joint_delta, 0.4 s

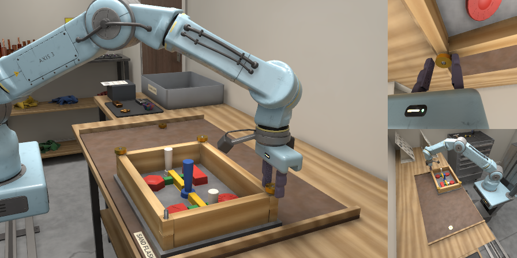R joints 38 56 0 60 -21 75 -54, 586 -410 101, 0 0 -100, 8 100 0, 37. Torso joints 519. Base. Camera 161 -979 445, 39 86 -32, 91 -41 1

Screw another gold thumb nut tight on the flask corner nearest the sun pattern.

R560492609527402489052500 B500500500
